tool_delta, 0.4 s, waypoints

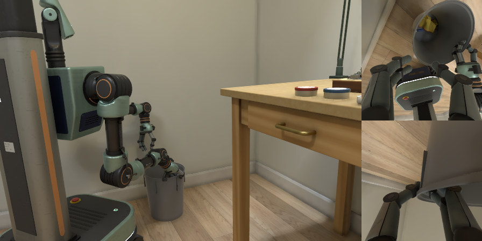R -40 604 1331, 40 75 53, -87 12 48, 0, tips 0 -7 144, 12 10 145, -12 3 146. L -218 469 1463, 7 96 -28, 83 -21 -52, 40, tips 0 29 146, 12 -28 146, -12 -28 146. Camera 855, -1 21 98, 100 5 0

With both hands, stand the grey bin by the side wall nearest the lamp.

R499500500501499500501t500531477i500483493m500475485 L519479595500500500501t500499500i500500500m500500500
